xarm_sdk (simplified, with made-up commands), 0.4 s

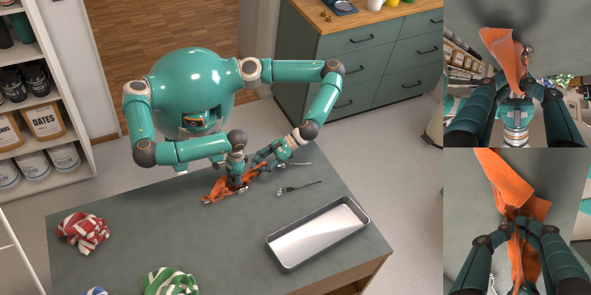R 457 31 902, -2 -2 -100, -100 -1 2, 0, tips 0 -9 147, 12 4 147, -12 3 146. L 453 120 946, 0 -82 -57, 100 0 -1, 0, tips 0 7 145, 12 -1 147, -12 -1 147. Base. Camera 1274 -280 2101, -62 20 -76, 32 95 -1
right.set_servo_cartesian([456.7, 31.2, 901.6, 178.8, -1.0, -89.6])
right.set_gripper_position(0)
right.move_thumb(0.0, -8.6, 147.1)
right.move_index(11.5, 4.2, 146.9)
right.move_middle(-11.5, 2.9, 146.1)
left.set_servo_cartesian([452.9, 120.4, 945.8, -179.0, 55.1, 91.1])
left.set_gripper_position(0)
left.move_thumb(0.0, 6.9, 144.9)
left.move_index(11.5, -0.7, 146.8)
left.move_middle(-11.5, -1.1, 146.9)
base.move(0.0, 0.0, 0.0)

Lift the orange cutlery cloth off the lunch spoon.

right.set_servo_cartesian([455.4, 45.8, 915.7, 179.4, 0.2, -89.3])
right.move_thumb(0.0, 27.9, 121.1)
right.move_index(11.5, -23.2, 129.7)
right.move_middle(-11.5, -20.3, 131.5)
left.set_servo_cartesian([453.9, 137.5, 953.1, -179.4, 54.9, 91.1])
left.move_thumb(0.0, -23.5, 123.9)
left.move_index(11.5, 24.1, 130.2)
left.move_middle(-11.5, 25.4, 130.2)
base.move(0.0, 0.1, 0.0)
